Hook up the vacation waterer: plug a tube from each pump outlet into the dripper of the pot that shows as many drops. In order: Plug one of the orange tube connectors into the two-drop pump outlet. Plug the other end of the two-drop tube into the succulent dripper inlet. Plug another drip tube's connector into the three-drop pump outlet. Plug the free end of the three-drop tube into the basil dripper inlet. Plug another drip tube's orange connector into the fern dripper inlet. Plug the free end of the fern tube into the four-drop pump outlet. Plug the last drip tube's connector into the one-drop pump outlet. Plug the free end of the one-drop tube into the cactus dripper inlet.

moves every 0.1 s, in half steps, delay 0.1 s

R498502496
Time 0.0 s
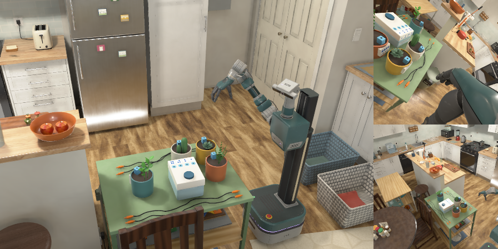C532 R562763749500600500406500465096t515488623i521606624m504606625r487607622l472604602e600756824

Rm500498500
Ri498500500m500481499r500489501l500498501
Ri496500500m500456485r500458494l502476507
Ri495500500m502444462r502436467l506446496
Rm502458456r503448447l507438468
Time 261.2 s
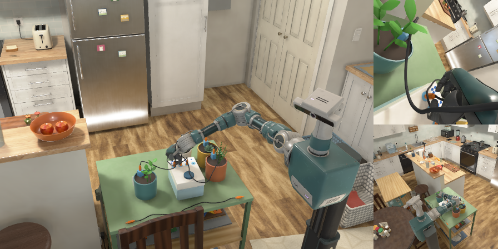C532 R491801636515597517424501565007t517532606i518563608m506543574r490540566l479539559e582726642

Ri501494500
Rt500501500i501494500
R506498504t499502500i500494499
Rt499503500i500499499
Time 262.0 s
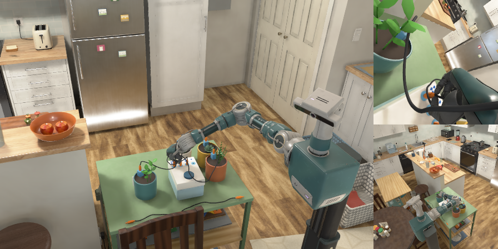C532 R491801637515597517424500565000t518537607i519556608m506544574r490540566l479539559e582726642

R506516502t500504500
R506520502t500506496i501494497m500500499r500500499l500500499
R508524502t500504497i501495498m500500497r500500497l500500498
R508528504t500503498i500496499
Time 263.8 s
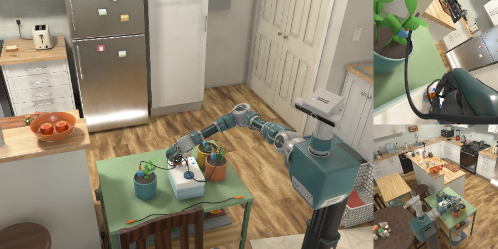C532 R490804637514598516424500565000t517536605i519557606m506543570r490541563l478540556e582727642

R510484503t499490501i499506501m500500503
R508486500i500501500r500501502l501499502
Rt499496500m500500501
Rl500499501
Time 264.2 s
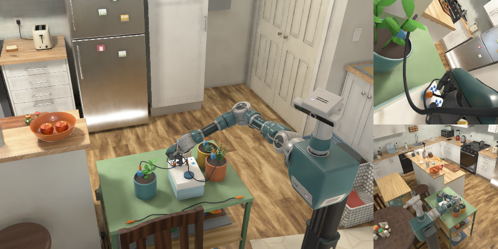C532 R491801637515597517424501565019t517523607i517569608m506543575r490540565l478540558e582725642

Rt500499500
R506500502t500501500
R500496494t500504500i500497500
R487490479496500500500t500505500
R480490461490500497500t500505500
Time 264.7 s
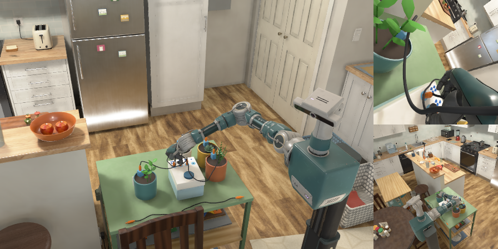C532 R491801636515597517424501565018t517522607i517568607m506543575r490540566l478539559e582726642

R485494443480500493500t500504500
R500500430472500490500t500503499i500496499m500500499r500500499l501500500
R514506427466500490500t500499500i500499500r499500500
R526510427467500488500t501502499i501496499
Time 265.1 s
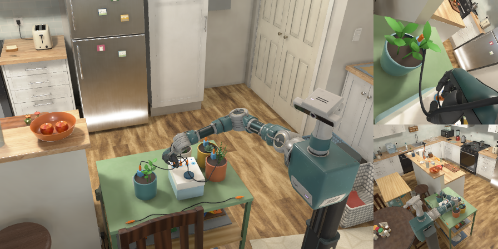C532 R487800621521598500424516563011t517528606i518564607m506543574r490540566l479539559e578733638

R534514426467500488500t501500500i500502500
R536514426468500490500m500500501
R538512430472500490500i499502501
R537508438476500493500
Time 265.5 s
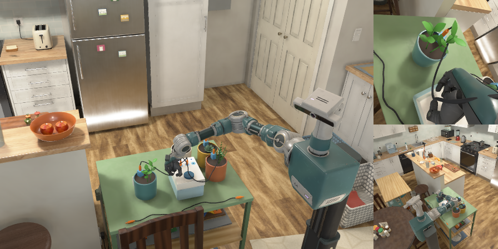C532 R494802603530593477427538556011t518528606i518565607m506543574r490540566l479539559e578736638

R531504452484502495500
R524502471490502497500
R513500489
hold
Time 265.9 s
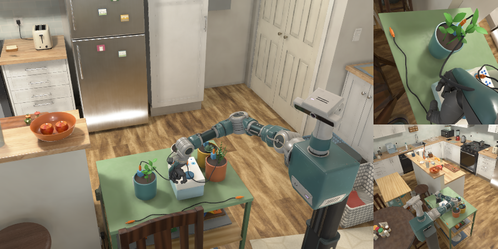C532 R499803593534588467428547552011t518528606i517566608m506543575r490540566l479539559e579736638

hold
hold
R517500489498500500500
R528498471494500498500
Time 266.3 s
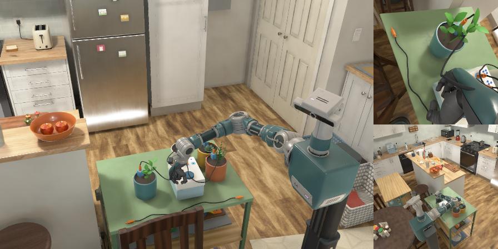C532 R499803593534588467428547552011t518528606i517566608m506543575r490540566l479539559e579736638

R534494458490500497500
R541490450490502497500
R543484450492502498500
R542480456494500498500e479524481
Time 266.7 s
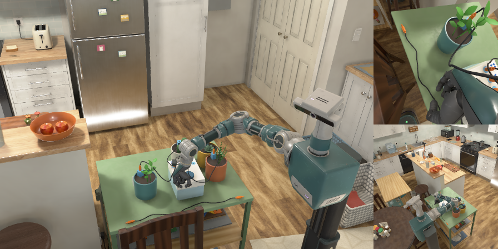C532 R506801582536585461430552549011t518528606i517566608m506543575r490540566l479539559e580735639

R538480464e479526481
R530482474498500500500
R519490489
R508498498
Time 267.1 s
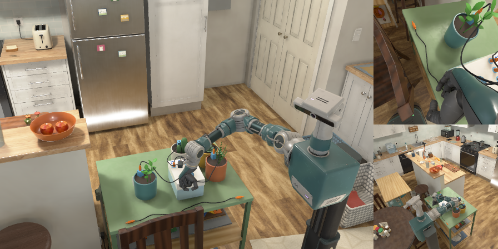C532 R513797574537583459430554547011t518528606i517565608m506543575r490540566l479539559e580733640

hold
hold
hold
hold
R528502510506504502500
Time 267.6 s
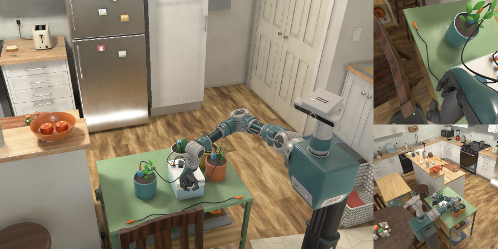C532 R513797574537583459431554547011t518528606i517566608m506543575r490540566l479539559e580733639

R553504515514510505500
R577504520522514507500
R591508525526518507500
R593512529530520506500
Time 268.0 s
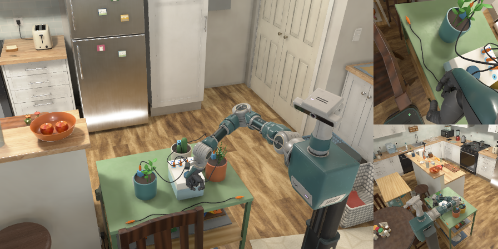C532 R525798577532589467433546558011t518528606i517566608m506543575r490540566l479539559e584722643

R590516533532522502500
R586518535532522500500
R584520537530522500500
R582524539530522498500
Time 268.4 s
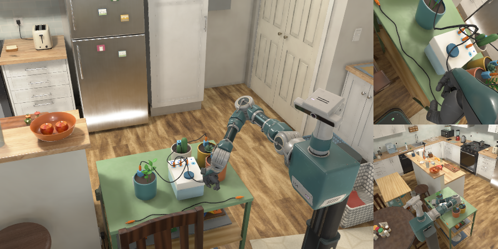C532 R543802585527595483443529577011t518528606i517565608m506543575r490540566l479539559e585718644

R580528540530522494500
R580534544531524492500
R579538552529524492500
R577542554525520491500
